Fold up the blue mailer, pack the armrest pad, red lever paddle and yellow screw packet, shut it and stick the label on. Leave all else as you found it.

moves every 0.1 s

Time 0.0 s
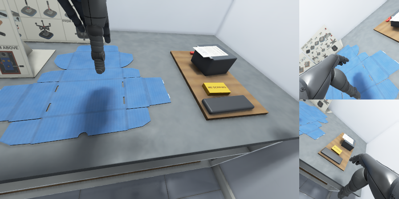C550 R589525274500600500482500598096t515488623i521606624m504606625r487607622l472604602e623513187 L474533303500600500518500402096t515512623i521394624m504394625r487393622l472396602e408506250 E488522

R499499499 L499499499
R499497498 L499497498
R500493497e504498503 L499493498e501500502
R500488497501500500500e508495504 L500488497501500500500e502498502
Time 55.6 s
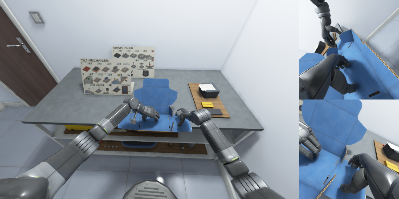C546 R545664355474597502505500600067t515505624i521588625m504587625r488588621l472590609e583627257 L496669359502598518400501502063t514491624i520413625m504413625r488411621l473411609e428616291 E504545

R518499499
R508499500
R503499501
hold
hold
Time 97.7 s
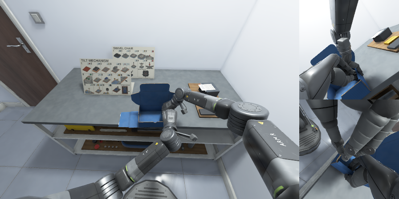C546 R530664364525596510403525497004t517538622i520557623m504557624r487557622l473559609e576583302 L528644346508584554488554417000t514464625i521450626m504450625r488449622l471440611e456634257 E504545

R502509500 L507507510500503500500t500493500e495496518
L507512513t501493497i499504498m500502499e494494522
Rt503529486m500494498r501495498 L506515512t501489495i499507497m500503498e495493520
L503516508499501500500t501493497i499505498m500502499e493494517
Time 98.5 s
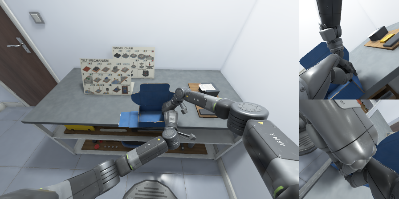C546 R530664364525596510403525497004t517538622i520556623m504557624r488556621l473559609e576583302 L532652351510584554485555418000t515456623i521448626m504450625r488449622l473447609e452630270 E504545

R502509500499500499500 L498510502499500500500t502484493i498515494m501507497r500504500l500504500e496498506
L498512502t501491497i499512496m501506498e496498505
L498513501t501496499i500509497m500504499e496498505
L498515501e496498505
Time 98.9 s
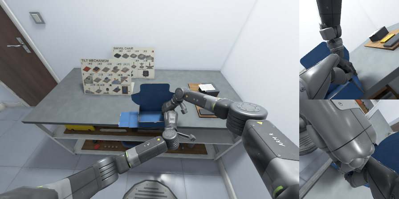C546 R530664364526596510403526497004t517538622i520557623m504557624r488556621l473559609e576583303 L532653352510583555485556418000t514455623i521449626m504450625r488453622l472451609e451629273 E504545

L498517502e497498505
L497518502e497498505
L497519502e497499503
L497520502e498500500
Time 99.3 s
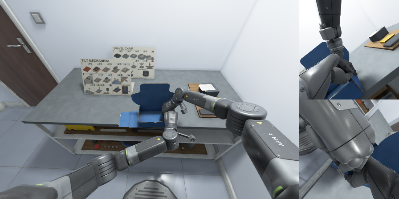C546 R530664365526596510404526497004t516538622i520557623m504557624r488556621l473559609e576583303 L532653352510582556485557419000t514455623i522449626m504450625r488453622l472451609e450628276 E504545

L497520502
hold
hold
hold
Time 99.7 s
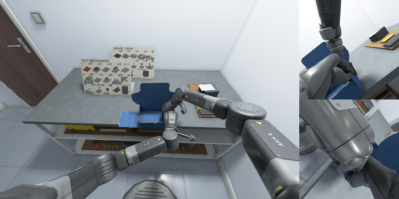C546 R530665365526596510404526497004t516538622i520557623m504558624r488556621l473559609e575583303 L532653352510582556485557419000t514454623i522449626m504449625r488453622l472451609e450628276 E504545

hold
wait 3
L497514502
L497508501
L496497500
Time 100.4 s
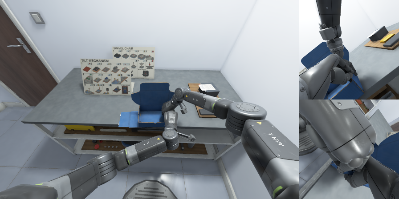C546 R529664364526596510404526497004t517538622i520557623m504557624r488556621l473559609e575583302 L532653351510583554485555418000t514455623i522449626m504450625r488453622l472451609e449628276 E504545

L494486497
R502508500 L486479494t501497500i499503499m500500499r500496500l500496500
L477478492t502496499e477502500
L467482490499500499500e467503498
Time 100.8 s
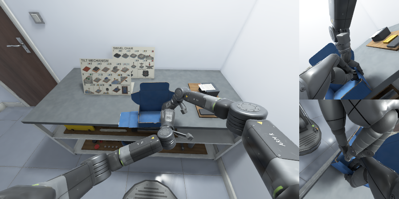C546 R529664364526596510403526497004t517538622i520557623m504557624r488556621l473559609e575583302 L526646348510584553485554417000t514458624i521450625m504450625r488450622l473448609e443629275 E504545

L460487490499501498500t502493497i500504498m500501499e460502494
L454492493497502497500t502490497i499505498m500502500e452500491
L453496495496503496500t502488496i499506497m501503499e450496491
L461498498496503497500t502496499i500501499m500501500
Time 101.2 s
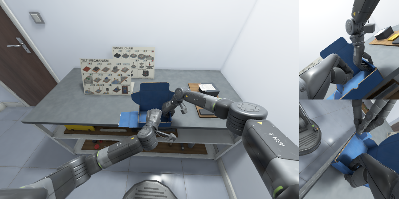C546 R530664364526596510404526497004t517538622i520557623m504557624r488556621l473559609e576583302 L506642344515586549485551416000t513458624i521451625m504451625r488449622l472447609e424628272 E504545

L473500499497502498500t502499499i501500500m501500500
L486500500t501500499m500499500
L496500501499500499500i500499500m500499500
Lt501497499i500500499m500501500
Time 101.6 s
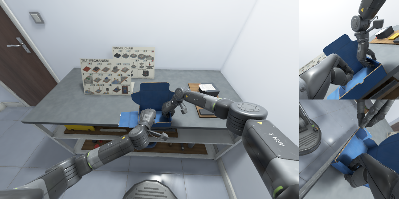C546 R530664364526596510404526497004t517538623i520557623m504557624r488556621l473559609e576583302 L501642344518586547485550415000t513460624i521451625m504450625r488449622l472447609e416627270 E504545

Lt501496499m500501500
Li500499500
hold
L501501501
hold
Lt501497499
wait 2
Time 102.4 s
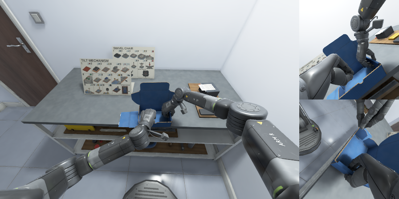C546 R530664364526596510404526497004t517538623i520557623m504557624r488556621l473559609e576583302 L501642344518586547485550415000t513460624i521452625m504450625r488449622l472447609e416627270 E504545

L511501503501500499500
L523502505503501498500i501498500
L533503507504501498500e527505506
L538504509504501497500e531504507
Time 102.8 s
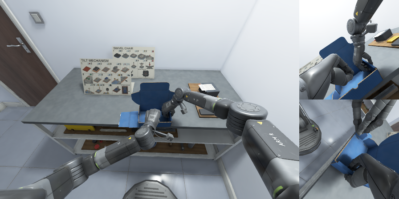C546 R530664364526596510404526497004t517538623i520556623m504557624r488556621l473559609e576583302 L510643345520584550485553417000t513460624i522452625m504450625r488449622l472447609e424629271 E504545

L539506510504501497500e534503506
L536508510503501498500
L530511511
L525513511
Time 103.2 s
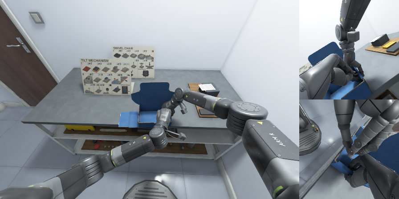C546 R529664364526596510404526497004t517538623i520557623m504557624r488556621l473559609e576583302 L525646350523581553486557419000t513460624i522452625m504450625r488449622l472447609e437629274 E504545

L515514508
L507515504500500499500
L501515502
L499513502
